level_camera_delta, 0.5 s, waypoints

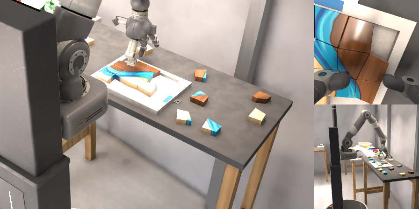R 0 863 1460, 2 100 -1, 36 1 93, 47, tips 0 -36 158, 30 122 159, 0 34 161, -30 124 157. Base. Camera 926, 5 59 81, 100 -9 0

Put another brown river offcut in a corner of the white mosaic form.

R313498565500448502501t500500500i500502498m500500500r500500500
